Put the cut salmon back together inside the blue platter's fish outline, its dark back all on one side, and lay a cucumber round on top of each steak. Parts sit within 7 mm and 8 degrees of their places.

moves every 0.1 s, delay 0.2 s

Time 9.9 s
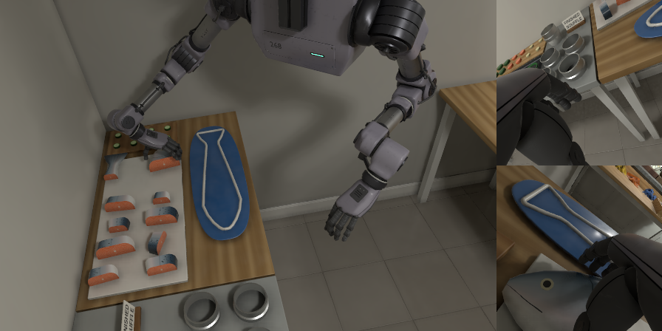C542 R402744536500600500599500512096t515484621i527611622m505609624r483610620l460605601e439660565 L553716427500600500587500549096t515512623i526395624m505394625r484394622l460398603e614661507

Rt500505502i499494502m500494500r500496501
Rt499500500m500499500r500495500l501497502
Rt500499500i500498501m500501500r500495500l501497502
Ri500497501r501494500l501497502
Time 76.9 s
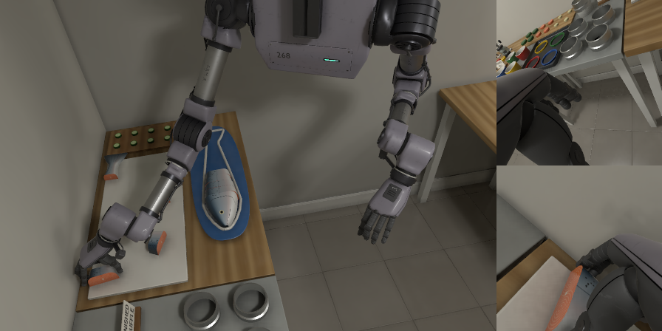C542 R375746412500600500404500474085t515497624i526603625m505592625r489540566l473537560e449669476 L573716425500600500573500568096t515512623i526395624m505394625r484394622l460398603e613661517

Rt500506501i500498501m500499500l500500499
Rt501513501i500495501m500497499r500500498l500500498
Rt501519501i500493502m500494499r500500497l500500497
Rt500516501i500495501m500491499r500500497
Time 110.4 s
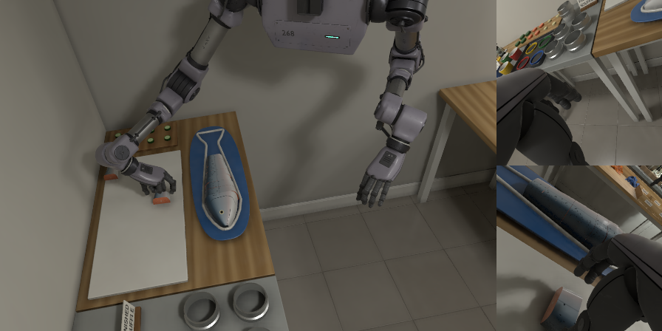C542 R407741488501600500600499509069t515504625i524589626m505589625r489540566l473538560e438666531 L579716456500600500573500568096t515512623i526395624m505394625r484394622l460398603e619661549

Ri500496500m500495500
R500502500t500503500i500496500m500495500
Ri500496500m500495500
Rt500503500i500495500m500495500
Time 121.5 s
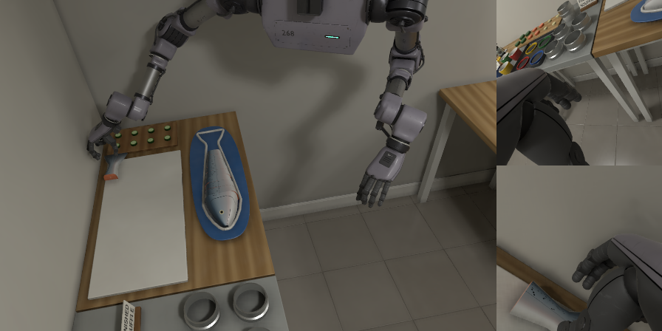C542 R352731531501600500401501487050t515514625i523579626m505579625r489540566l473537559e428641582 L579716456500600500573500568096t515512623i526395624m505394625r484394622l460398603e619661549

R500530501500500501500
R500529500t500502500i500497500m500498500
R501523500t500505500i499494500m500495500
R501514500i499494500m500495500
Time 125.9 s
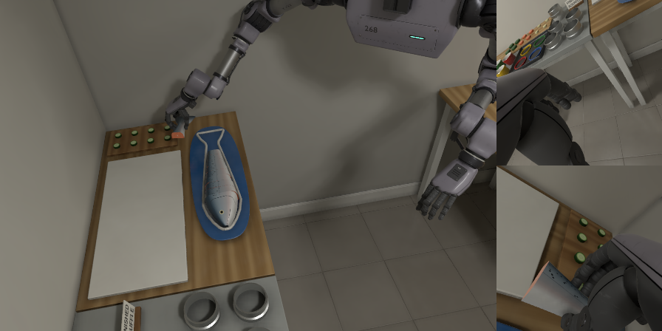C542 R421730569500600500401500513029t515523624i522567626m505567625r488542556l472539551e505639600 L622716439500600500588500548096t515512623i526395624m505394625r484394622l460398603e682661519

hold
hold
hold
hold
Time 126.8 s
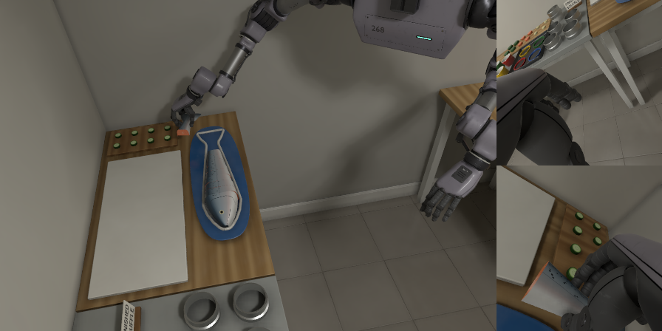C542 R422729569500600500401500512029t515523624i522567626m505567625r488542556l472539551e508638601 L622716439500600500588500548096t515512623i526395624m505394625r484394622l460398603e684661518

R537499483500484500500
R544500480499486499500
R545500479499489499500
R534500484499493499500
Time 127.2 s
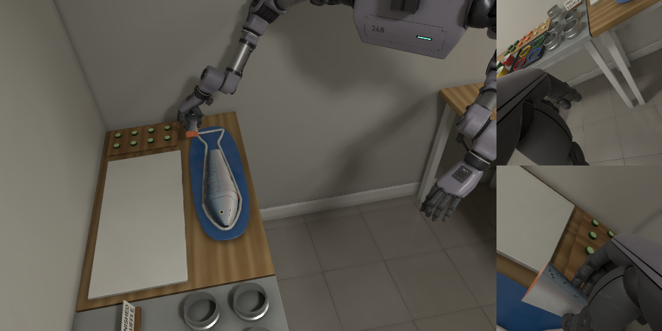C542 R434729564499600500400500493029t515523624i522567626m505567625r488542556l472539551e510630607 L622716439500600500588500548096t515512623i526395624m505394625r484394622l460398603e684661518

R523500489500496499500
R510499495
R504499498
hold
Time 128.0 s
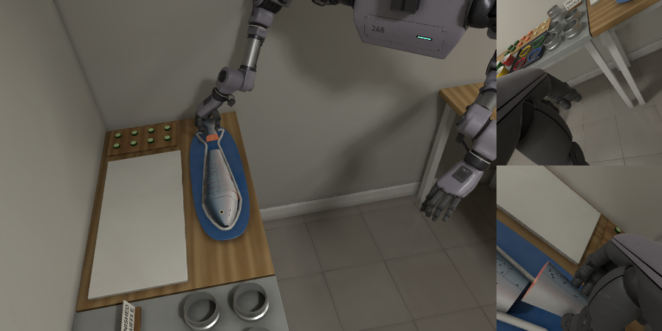C542 R447729558501600500401501483029t515523624i522567626m505567625r488542556l472539551e512628609 L622716439500600500588500548096t515512623i526395624m505394625r484394622l460398603e684661518

R500507500
R500515500500501501500
R499524499501502502500i499491498m500497500r500501500l500501500
R499529498
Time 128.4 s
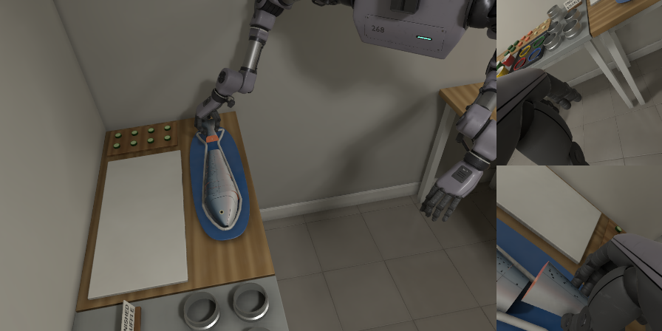C542 R447734558500600500401500484029t515523624i522567626m505567625r488542556l472539551e516634609 L622716439500600500588500548096t515512623i526395624m505394625r484394622l460398603e684661518

R499528498501501501500
R499522499501501501500
R500513498
R500506498t501506499i500495499m500498499
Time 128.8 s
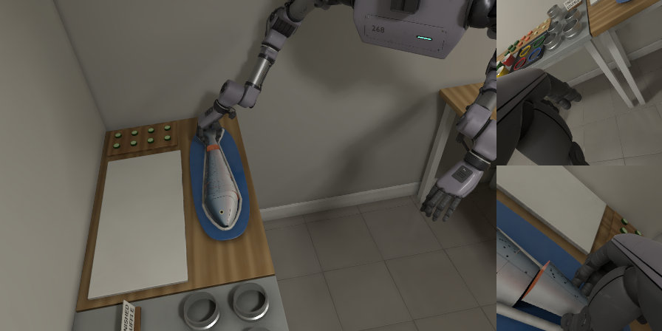C542 R446744557499600501401499486029t515523624i522567626m505567626r488543556l472540551e525651602 L622716439500600500588500548096t515512623i526395624m505394625r484394622l460398603e684661518

Rt500501500i500499500m500499500
R500501500t500499500i500501500m500501500
Rm500501500
Rt500499500i500501500m500501500
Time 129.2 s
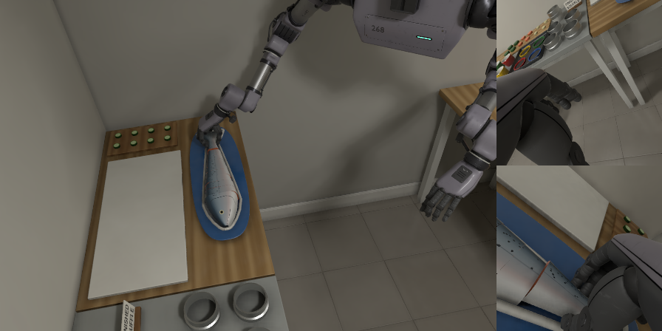C542 R446745557499600501401499486031t514522624i522568626m505568626r488543556l472540551e526652600 L622716439500600500588500548096t515512623i526395624m505394625r484394622l460398603e684661518

Rt500498500i500502500m500501500
Rt500494500i501506500m500505500
Rt501490500i501512500m500509500r500498505l500499504
Rt501487500i501513499m500510499r500499505
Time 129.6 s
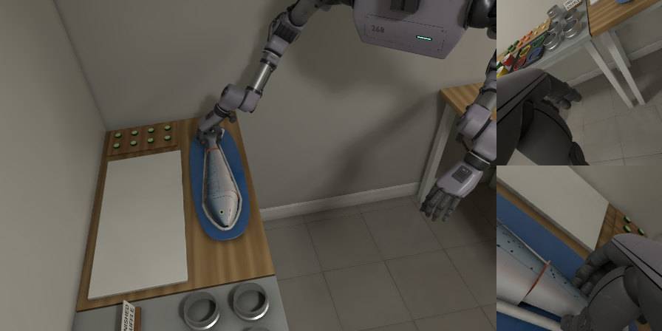C542 R446745557499600501401499486034t514521624i523570626m505570626r488543556l472540551e526652600 L622716439500600500588500548096t515512623i526395624m505394625r484394622l460398603e684661518

Rt500494500i501506499r500499505l500499505
Rt500501500i500500499r500499505l500499504
Rt500504500i500498500r500499505l500499504
Rr500499504
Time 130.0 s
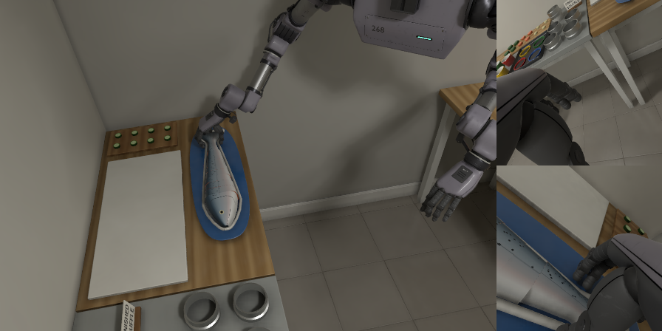C542 R446745557499600501401499486054t515511624i524581625m505580625r489541562l473538557e526653600 L622716439500600500588500548096t515512623i526395624m505394625r484394622l460398603e684661518

R500497500m500499500
R500493500
R499482501
R499469501500501500500
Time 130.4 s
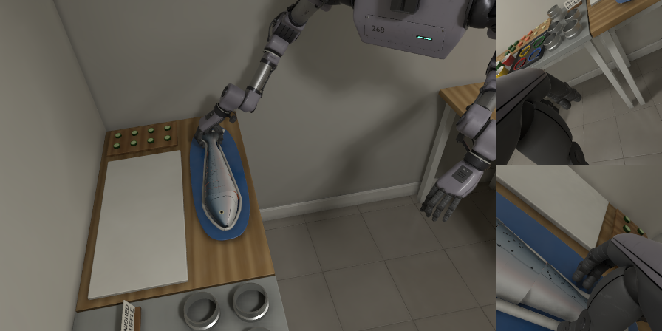C542 R446744557498600502401499486050t515514624i523579625m505579625r489540566l473538559e526651601 L622716439500600500588500548096t515512623i526395624m505394625r484394622l460398603e684661518

R499465501
R500471500
R501482499
R500491499
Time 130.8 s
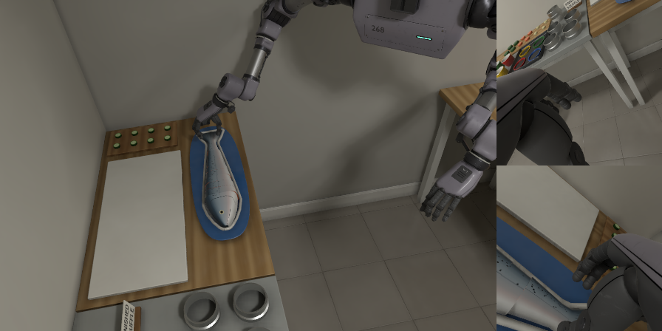C542 R446730557498600502401498487050t515514624i523579625m505579625r489540566l473538559e516635608 L622716439500600500588500548096t515512623i526395624m505394625r484394622l460398603e684661518

hold
hold
hold
Rt500499500i500502501m500498500
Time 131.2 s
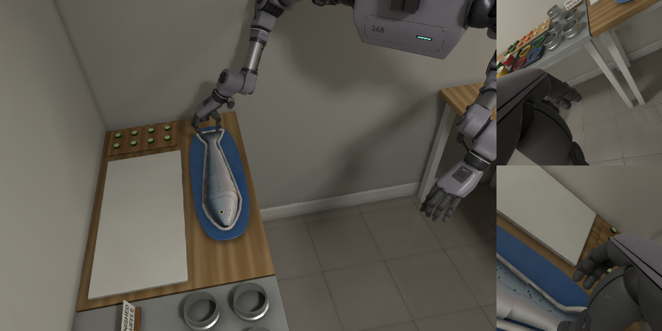C542 R446729557498600502401499487050t515514624i523579625m505579625r489540566l473538559e514631609 L622716439500600500588500548096t515512623i526395624m505394625r484394622l460398603e684661518

Rt500492501i501509502m500485493
Rt500483501i502516501m500472477
Rt500479499i502517499m500470459
Rt500483498i501515498m500482460
Rt500490498i501509498m500494479
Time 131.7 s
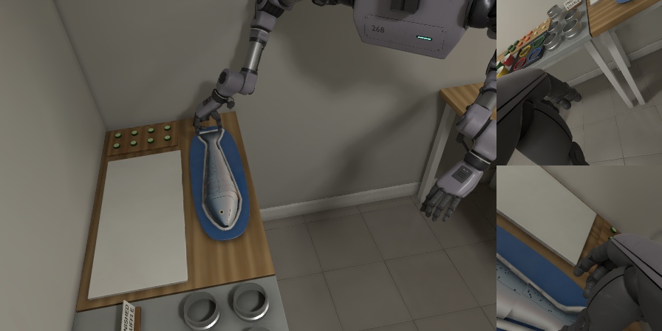C542 R446729557498600502401499487060t515498625i525596626m505549599r489540566l473538559e514631609 L622716439500600500588500548096t515512623i526395624m505394625r484394622l460398603e684661518

Rm500498493
Rm500500496
hold
B502495503
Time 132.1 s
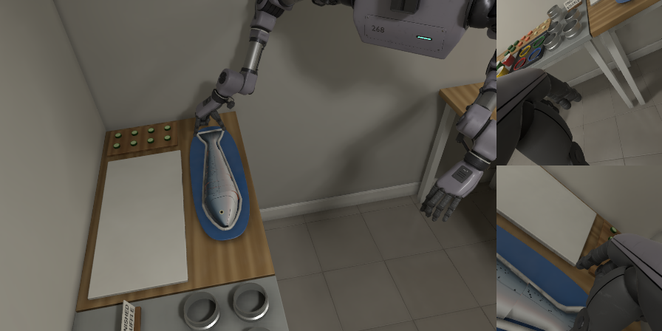C542 R446729557498600502401499487069t515488623i525601626m505543576r489540566l473538559e514631609 L622716439500600500588500548096t515512623i526395624m505394625r484394622l460398603e684661518

B505486508
B509474516
B513463523
B518452529
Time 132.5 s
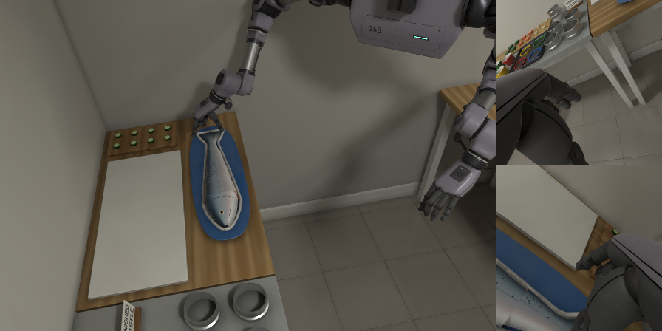C542 R438729554498600502401499484069t515488623i525601626m505544574r489540566l473538559e506632608 L618716442500600500586500550096t515512623i526395624m505394625r484394622l460398603e679661521

B521445533
B522440536
B522439537
B523440537
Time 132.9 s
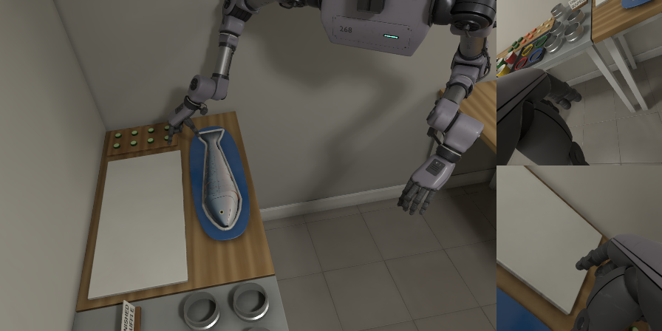C542 R414729545498600501403498476069t515488623i525601626m505544574r489540566l473538559e476632604 L603716448500600500582500557096t515512623i526395624m505394625r484394622l460398603e656661534

B521445534
B519451530
B515458526
B511469519
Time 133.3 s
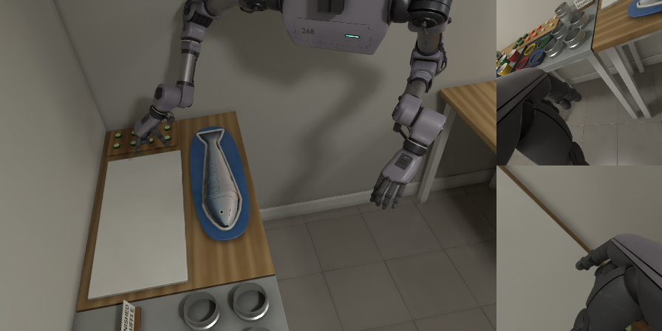C542 R388729531498600501406499466069t515488623i525601626m505544574r489540566l473538559e443631597 L585716454500600500576500565096t515512623i526395624m505394625r484394622l460398603e629661545

R502501500 B506483511
B503493504
hold
hold
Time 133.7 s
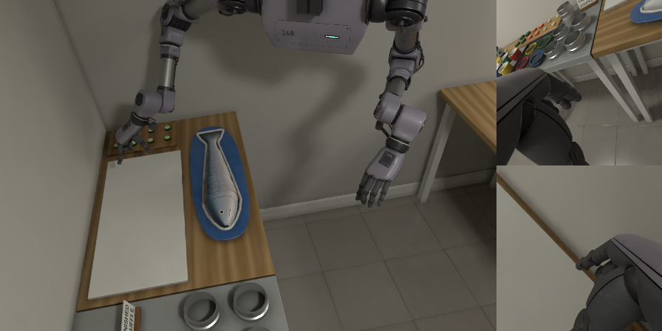C542 R378729525498600501407499462069t515488623i525601626m505544574r489540566l473538559e430631593 L578716456500600500573500568096t515512623i526395624m505394625r484394622l460398603e618661549

hold
hold
hold
hold
hold
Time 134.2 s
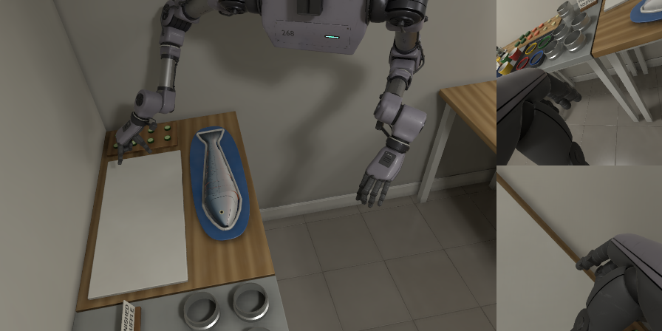C542 R379729526498600501407499462069t515488623i525601626m505544574r489540566l473538559e431631593 L579716456500600500573500568096t515512623i526395624m505394625r484394622l460398603e619661549

R497500506500503500500t500506502i500501500
R492500514500506500500t500509502i500497500
R485500527500512500500t500511501i499494500
R479500537500517499500t500511499i499491499
R475500545500520499500t500509496i499491498
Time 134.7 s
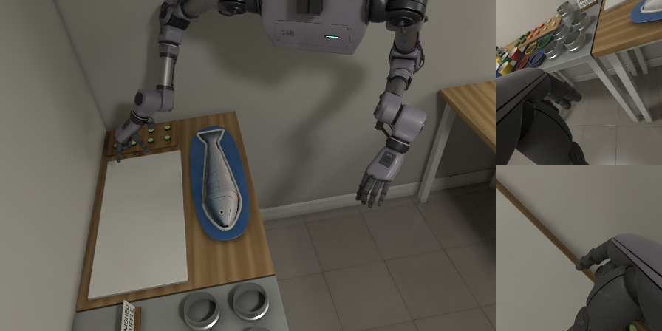C542 R375729531498600501404499471058t515497625i525597626m505544574r489540566l473538559e428628593 L578716456500600500573500568096t515512623i526395624m505394625r484394622l460398603e619661549

R472500548500522500500t500509491i499491493
R471501550500523500500t500509488i499491489
R472501551500523499500t500509488i499491487
R472500551500523499500t500509492i499491491
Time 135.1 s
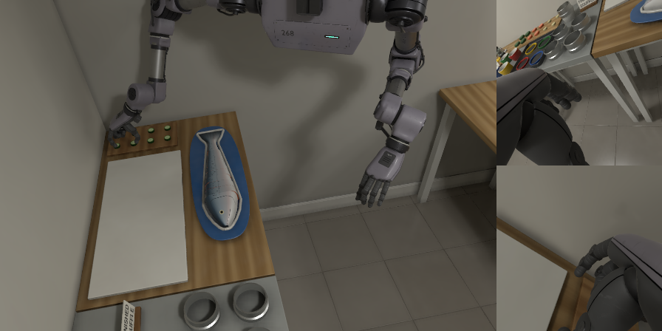C542 R362730554500600500400500507035t515512614i524581616m505544574r489540566l473538559e424620592 L578716456500600500573500568096t515512623i526395624m505394625r484394622l460398603e619661548

R472500550500523500500t500504497i500496496
R473500548500522500500t500503499i500497499
R475500546500521500500t500504499i500499499
R480500536500517500500t500506499i500497499m500500498r500500498l500500499
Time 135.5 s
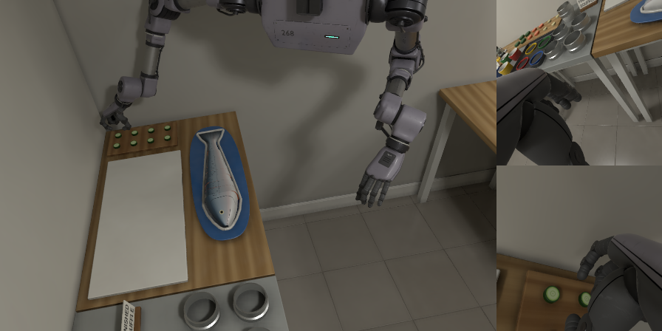C542 R350730575501600499408501538026t516519609i523575610m505544574r489540566l473538559e424621591 L578716456500600500573500568096t515512623i526395624m505394625r484394622l460398603e619661549

R486501526500512500500t500501500i500499500m500500501r500500499l500499500
R493501513501506500500t500501500i500497500m500500499
Rt500497500i500500501m500500501r500500501l500500501
R499500500t500498500
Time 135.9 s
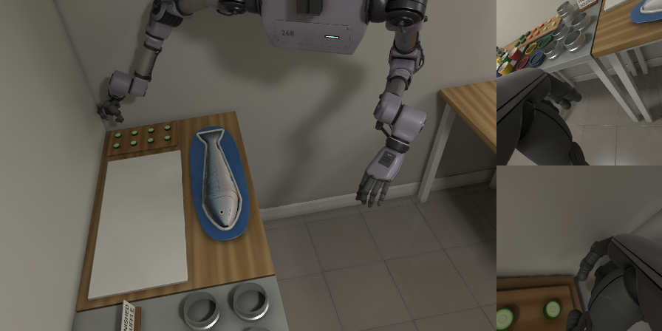C542 R345730584501600499415502552021t515522608i523572609m505544573r489540565l473537559e425626590 L578716456500600500573500568096t515512623i526395624m505394625r484394622l460398603e619661549

Ri500501500
hold
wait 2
R500505500
R500512500500500501500
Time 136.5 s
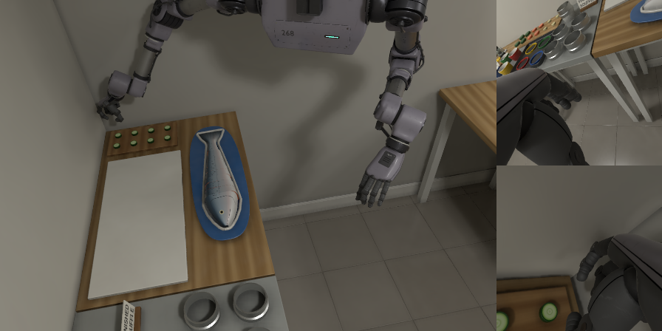C542 R345730584501600500414501552023t515520608i523573610m505544574r489540566l473538560e425626590 L578716456500600500573500568096t515512623i526395624m505394625r484394622l460398603e619661549

R500523500
R499533501
R500538500
R500538499t500502500i500498500
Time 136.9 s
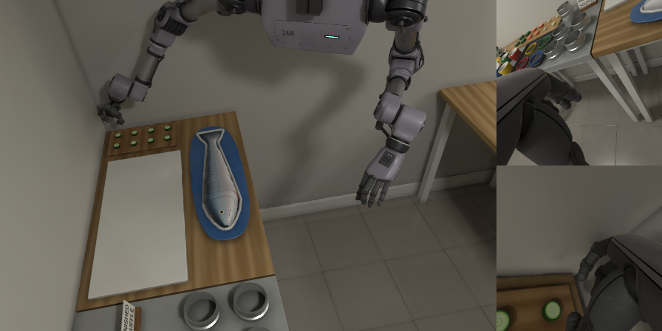C542 R345738585500600499414501552023t515520608i523573610m505544574r489540566l473538560e430640586 L578716456500600500573500568096t515512623i526395624m505394625r484394622l460398603e618661549

R500529499t500506500i499495500
R500518499t500505500
R500508500501500501500i499495500
R500503501i499495500
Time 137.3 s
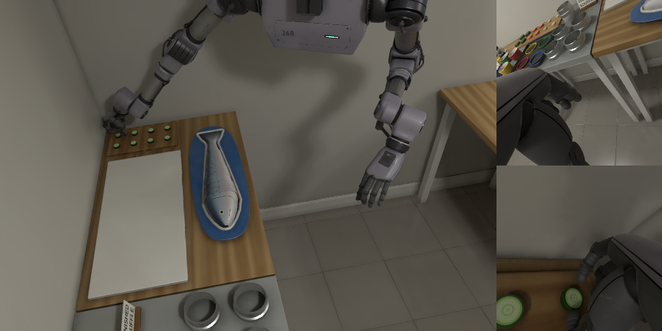C542 R345750584501600499414501552018t515524608i523570610m505544574r489540566l473538560e433655571 L578716456500600500573500568096t515512623i526395624m505394625r484394622l460398603e618661549

Rt500501500i500495500
Rt500502500i500495500
Rt500500499i500499499l500500499
Rm500500497r500500498l500500498
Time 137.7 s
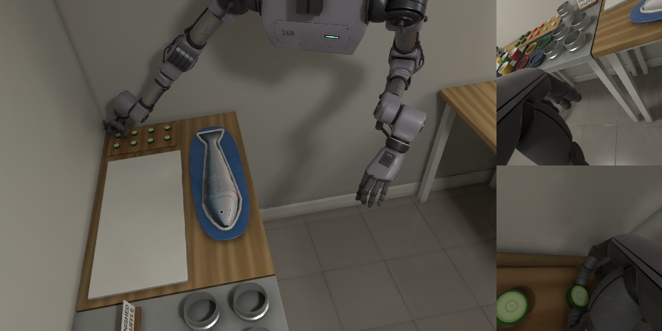C542 R345751584500600500414500552013t515525608i522564610m505544574r489540566l473538560e434656569 L578716456500600500573500568096t515512623i526395624m505394625r484394622l460398603e619661549

Rt501503499i500497499r500500497l500500497
R500497500i500497500m500500497r500500497
R499492500t500503500m500500497r500500497l500500498
R499481501r500501498l500501498
R499469501m500500498
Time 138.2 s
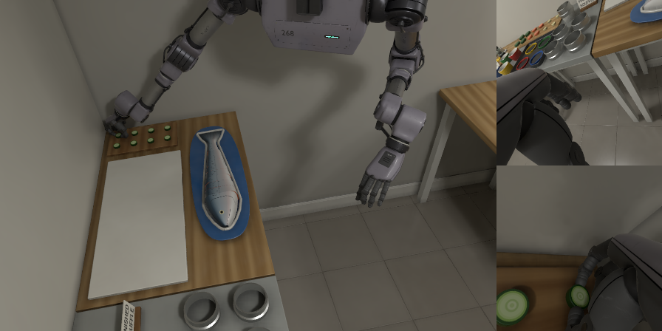C542 R345750584500600500414500552013t516526608i522564610m505544571r489540563l473538557e434655572 L578716456500600500573500568096t515512623i526395624m505394625r484394622l460398603e619661549

R500462501
R501460497
R507468489499499500500
R514479480
